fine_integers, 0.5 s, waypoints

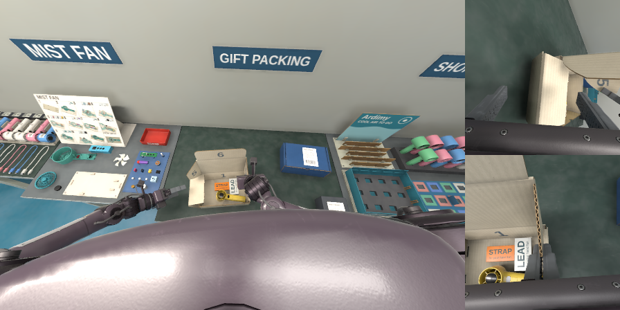R 379 -101 965, 54 0 -84, 0 -100 0, 2. L 363 229 902, 40 -76 -52, -1 -56 83, 103. Base. Head -6 60. Camera 119 -5 1639, 49 -5 -87, -10 -99 0
37887,-10111,96520,-30137,60,-8836,175,36289,22855,90204,21325,2288,4470,10350,0,0,0,-1004,10511

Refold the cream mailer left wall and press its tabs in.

37872,-10079,96549,-30068,109,-8865,0,36788,22110,88463,20584,2392,3793,10349,-15,3,0,-991,10503
